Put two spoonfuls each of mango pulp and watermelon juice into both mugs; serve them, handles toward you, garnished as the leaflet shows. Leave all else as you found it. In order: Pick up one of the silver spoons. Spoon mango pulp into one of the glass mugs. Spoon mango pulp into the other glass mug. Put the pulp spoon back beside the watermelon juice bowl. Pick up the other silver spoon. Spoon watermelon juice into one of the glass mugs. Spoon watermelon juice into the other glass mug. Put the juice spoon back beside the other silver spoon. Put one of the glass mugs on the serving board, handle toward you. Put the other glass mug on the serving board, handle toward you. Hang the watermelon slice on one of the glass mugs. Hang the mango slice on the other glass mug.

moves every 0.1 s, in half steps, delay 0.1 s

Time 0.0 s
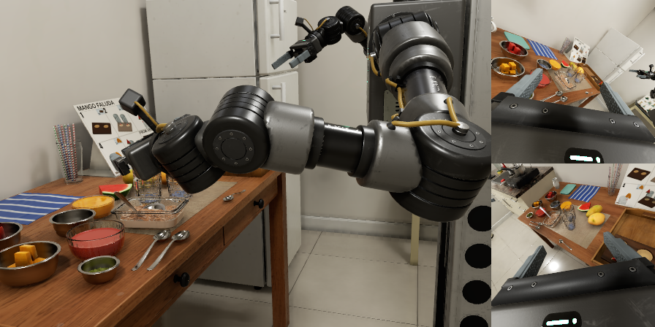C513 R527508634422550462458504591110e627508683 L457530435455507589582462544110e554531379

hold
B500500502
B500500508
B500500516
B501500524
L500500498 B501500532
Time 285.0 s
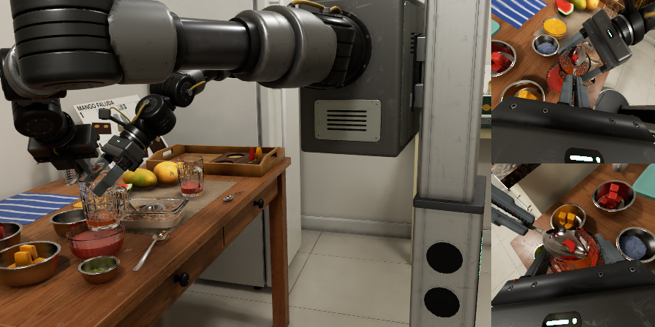C513 R412564484438564456442500582081e493497561 L416550473502567574600493504006e454490372

L505482503473488467500
L503480505473488467500
L503482505473486467500
L501482506473486467500e471460563
L501484506475488467500e472462565
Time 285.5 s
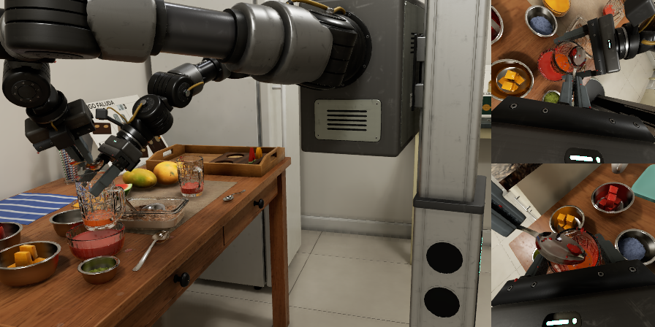C513 R410564485437564456442500582081e493497560 L417545474516580558593468519006e446482384

L501482506475488467500e473464572
L501484506473488467500e474468576
L501484506472488469500e477468583
L498486508474488469500e480470584
L496486507479490475500
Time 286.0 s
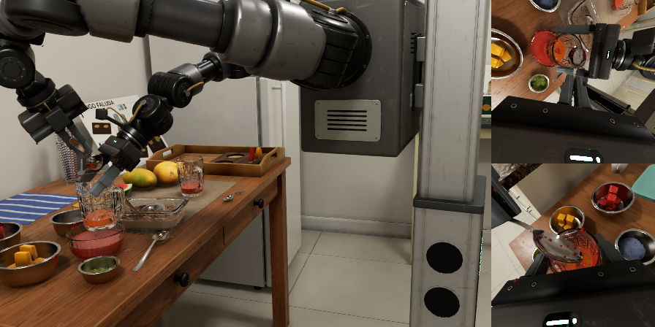C513 R411564485437564456442500582081e493498560 L416542475534584542578450538006e440474402

L499492506487494485500
hold
L502500499499500498500
hold
hold
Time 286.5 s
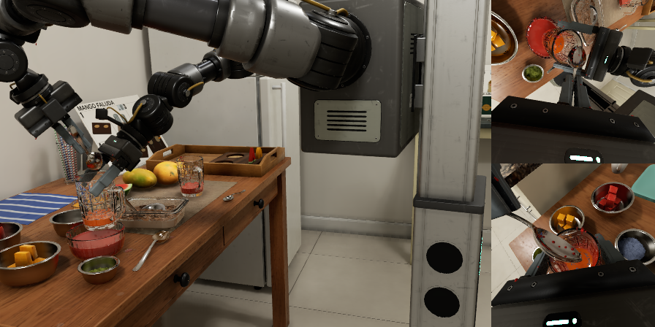C513 R411564485437564456442500582081e493498560 L416540476542583536569445547006e438470413

hold
hold
hold
hold
hold
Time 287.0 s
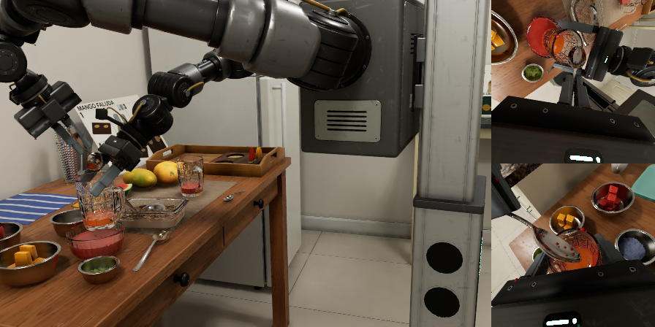C513 R410564485437564456442500582081e493498560 L416540476543583536569445547006e438470413

R501496502
hold
hold
hold
hold
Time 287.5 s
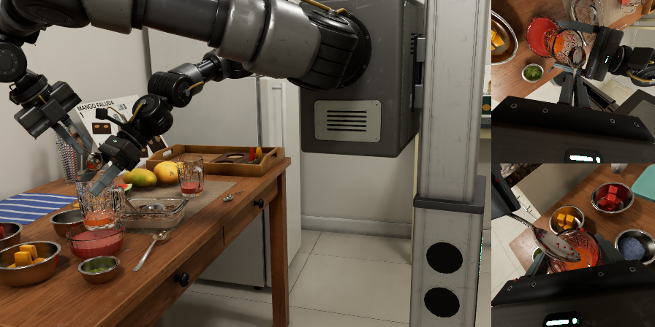C513 R410564485437564456442500582081e493497560 L416540476543583536569445547006e438470413

hold
hold
hold
R529498501
R557498501
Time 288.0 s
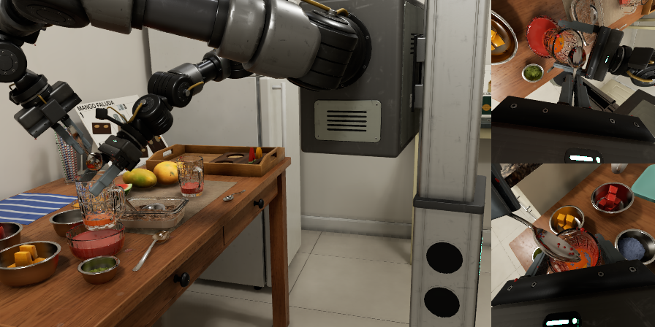C513 R410564485437564456442500582081e493497560 L416540476543583536569445547006e438470413

R582498501
R593498499 L502500500501500504500
R586498500 L500518498506510518500
R570498500e506486526 L499540498515520532500
R539498499 L497560495522528546500
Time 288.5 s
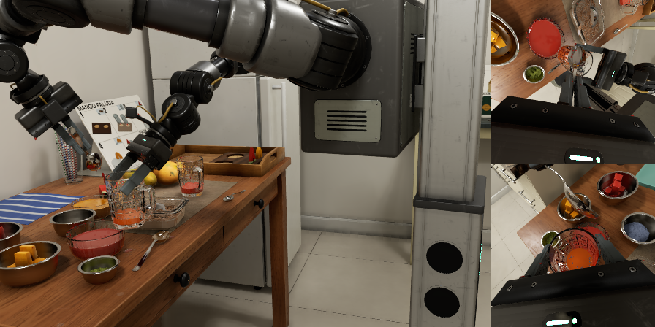C513 R428564485437564456442500582081e495495570 L416541476540585536573447544006e438471411

L495566497527530553500
L493570496528532558500
L490572500528532558500
L489586502525530553500
L489598504520526546500
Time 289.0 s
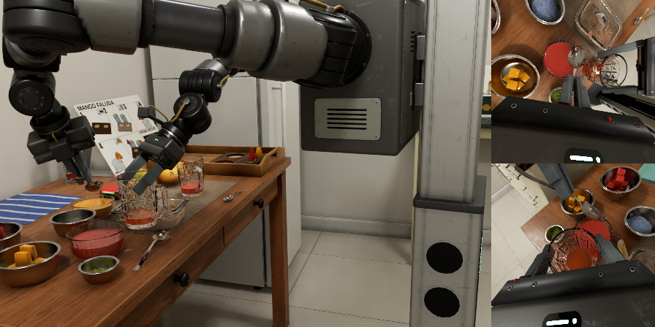C513 R433564485437564456442500582081e495494571 L414558475512588547597479514006e442481393

L491598504514516530500
L492590506
L496572507
L500556508498500500500
L501540506496500501500
